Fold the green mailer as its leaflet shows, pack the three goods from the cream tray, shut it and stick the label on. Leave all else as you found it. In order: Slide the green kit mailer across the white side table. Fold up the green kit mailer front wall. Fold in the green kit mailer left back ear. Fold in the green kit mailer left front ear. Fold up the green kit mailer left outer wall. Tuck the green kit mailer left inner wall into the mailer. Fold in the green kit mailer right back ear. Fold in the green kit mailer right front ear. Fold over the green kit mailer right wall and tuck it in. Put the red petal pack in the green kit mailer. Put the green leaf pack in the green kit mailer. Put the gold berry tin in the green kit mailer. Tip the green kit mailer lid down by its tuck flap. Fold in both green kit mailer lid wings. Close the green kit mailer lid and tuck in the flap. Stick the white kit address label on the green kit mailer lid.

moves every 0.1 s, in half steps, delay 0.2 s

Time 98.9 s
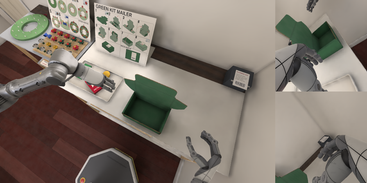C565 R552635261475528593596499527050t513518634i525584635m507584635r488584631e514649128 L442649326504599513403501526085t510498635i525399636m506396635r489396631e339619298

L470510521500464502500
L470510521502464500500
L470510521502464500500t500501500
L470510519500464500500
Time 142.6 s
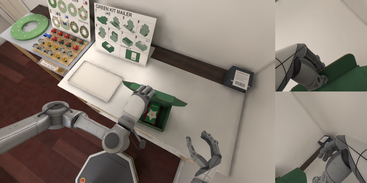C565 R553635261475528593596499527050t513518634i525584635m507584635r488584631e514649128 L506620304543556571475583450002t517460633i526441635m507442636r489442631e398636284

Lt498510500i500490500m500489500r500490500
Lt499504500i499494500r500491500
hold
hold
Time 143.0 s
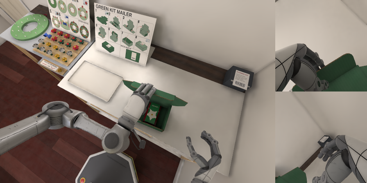C565 R553635261475528593596499527050t513518634i525584635m507584635r488584631e514649128 L506620304543556571475583450029t515472634i526428635m507428636r489430631e398636284

hold
L490484483t500503500i500497500m499497500r500497500
L478462456500500498500t499505500i500495500m499495500r500495500
L461458449493498493500t500503500i500497500m500497500r500497500e501510488
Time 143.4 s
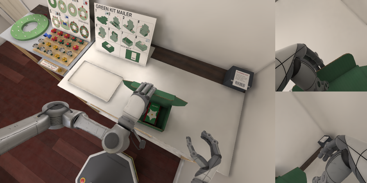C565 R553635261475528593596499527050t513518634i525584635m507584635r488584631e514649128 L506620304543556571475583450030t515473634i525426635m507426636r489426631e398636284

L447476471486496481500t499504500i500496500m500496500r500496500e481520486
L437500496479494472500t499506500i500494500m500494500r500494500e456532480
L431516514475492466500e442538475
L428522521472492462500e433538472
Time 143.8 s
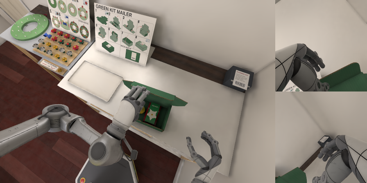C565 R553635261475527593596499527050t513518634i525584635m507584635r488584631e514649128 L498614296547556568483581444041t514478634i525421635m506421636r489420631e397638281

L428522523472490462500e431538468
R495496516500498500500 L430522522474490462500e433534466
R490494547500496500500 L432524522474492462500e432532464
R486494572502494500500 L436526526472492460500e434528464
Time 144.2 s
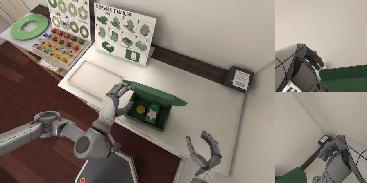C565 R552635261474528593596499527050t513518634i525584635m507584635r488584631e514649128 L484618300559555559508569428050t513482634i525416635m506416636r489416631e383647276

R485494580502494500500 L445526531472492460500e443522465
R487492578500494502500 L455526534472494462500e449516469
R487490576500494502500 L463526537474494462500e455514470
R489492557500494500500 L470526541474494460500e463512471
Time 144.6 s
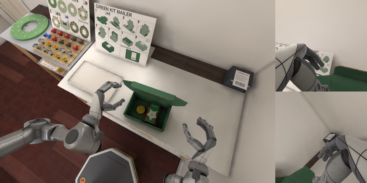C565 R550634277470526592595499531050t513518634i525584635m507584635r488584631e518651141 L472624306571548551528547416050t513482634i525416635m506416636r489416631e368653268

R492496527 L474526545474496460500e467512473
L476526544474496460500e472510474
L476526542474496460500e478508474
L481522534479496470500e484506479
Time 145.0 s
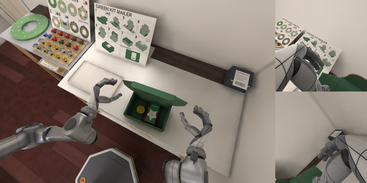C565 R549633287467526591594500534050t513518634i525584635m507584635r488584631e522652152 L467630315582535544540518410050t513482634i525416635m506416636r489416631e359655262

L490510517491498485500
hold
hold
hold
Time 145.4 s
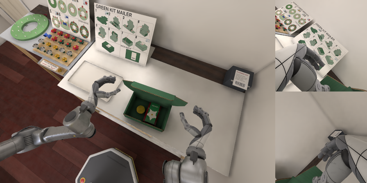C565 R549633287467526591594500534050t513518634i525584635m507584635r488584631e522652152 L464633321587525542544500410050t513482634i525416635m506416636r489416631e355657258

hold
hold
R500498498 L500500498
hold
hold
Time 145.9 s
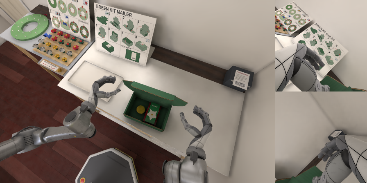C565 R549633287467526591594500534050t513518634i525584635m507584635r488584631e522652152 L464633321587526542544500410050t513482634i525416635m506416636r489416631e356657258

hold
R490502521 L519504510
R482510546 L540510520
R481514556 L551514526e548496522
